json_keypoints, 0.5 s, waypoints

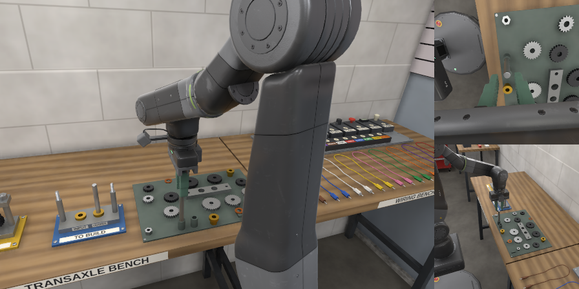R 443 46 133, 0 0 -100, 100 -3 0, 25. Base. Camera -138 215 564, 82 -36 -45, -38 -92 6
{"arm": {"points": [443.6, 46.0, 253.4, 421.0, 46.4, 133.4, 466.0, 45.0, 133.3]}, "base": [0.0, 0.0, 0.000]}

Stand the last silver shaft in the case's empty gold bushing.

{"arm": {"points": [444.0, 46.2, 213.9, 421.4, 46.6, 94.0, 466.4, 45.2, 93.9]}, "base": [-0.1, 0.2, 0.000]}
